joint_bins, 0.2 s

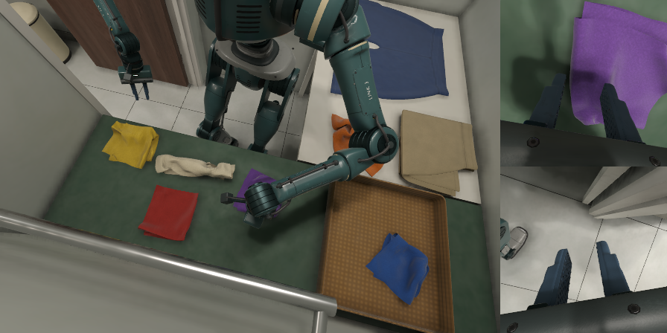R joints 25 86 -89 124 14 -35 34, 239 -355 737, 31 7 -95, 69 -70 17, 29. L joints 45 49 -56 96 66 -94 -45, 438 278 837, -9 -1 -100, -99 -11 9, 39. Torso joints 420. Base. Camera 575 290 1530, -33 -13 -93, -48 88 5

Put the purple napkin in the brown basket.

128 128 128 128 128 128 128 66 128 127 128 127 128 128 128 90 128 128 128 128
